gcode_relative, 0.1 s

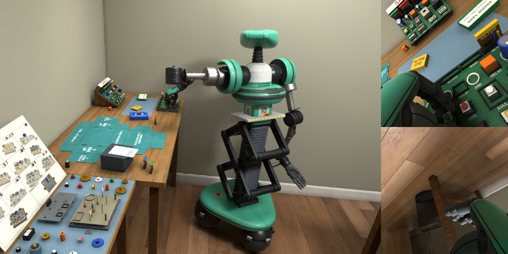R -200 -287 452, -95 32 -1, -20 -63 -75, 96, tips 15 -12 123, 21 106 124, 4 106 125, -13 107 122, -28 104 102. L 439 382 844, 3 3 -100, -49 -87 -4, 9, tips 15 -32 124, 24 -56 126, 6 -57 126, -10 -43 56, -22 -42 51. Base. Camera -1349 1164 1546, 81 -43 -41, -44 -90 7

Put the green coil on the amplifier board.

T2 G91 G1 X0.0 Y0.0 Z0.0 A0.0 B0.0 C0.0 S9.1
T2 M100 (thumb) 0.0 4.1 1.0
T2 M100 (index) 0.0 -3.0 1.0
T2 M100 (middle) 0.0 -2.0 1.0
